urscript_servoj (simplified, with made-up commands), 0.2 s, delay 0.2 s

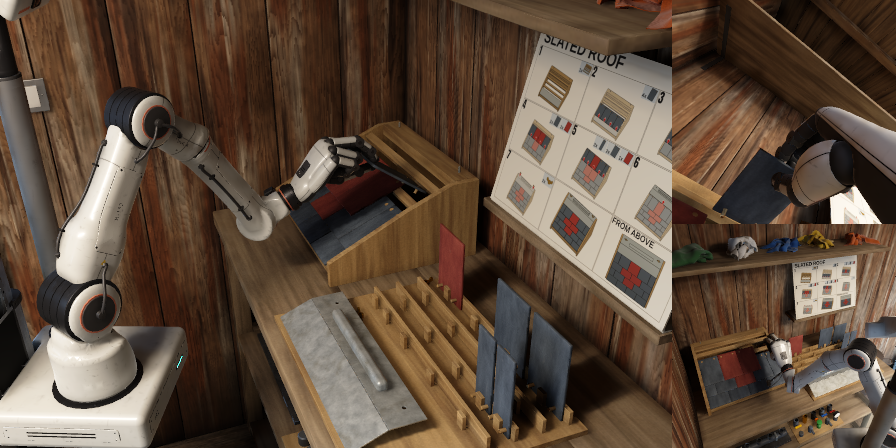R joints -55 27 119 60 -104 16, 571 508 272, 90 40 -19, 18 7 98, 1, tips 21 55 176, 34 77 178, 8 78 177, -14 60 79, -31 59 72. Torso joints 463. Base. Camera 647 -1070 928, -9 88 -46, 100 8 -4
servoj([-0.9559, 0.4682, 2.0714, 1.0511, -1.8093, 0.2854])
rq_move(253)
set_thumb([0.021, 0.055, 0.176])
set_index([0.034, 0.077, 0.178])
set_middle([0.008, 0.078, 0.177])
set_ring([-0.014, 0.060, 0.079])
set_little([-0.031, 0.059, 0.072])
set_torso([0.463])
set_base([0.000, 0.000, 0.0000])

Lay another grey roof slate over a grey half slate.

servoj([-0.9511, 0.5194, 2.0417, 1.0713, -1.8420, 0.3149])
rq_move(255)
set_thumb([0.024, 0.079, 0.166])
set_index([0.031, 0.064, 0.173])
set_middle([0.008, 0.066, 0.170])
set_little([-0.030, 0.059, 0.072])
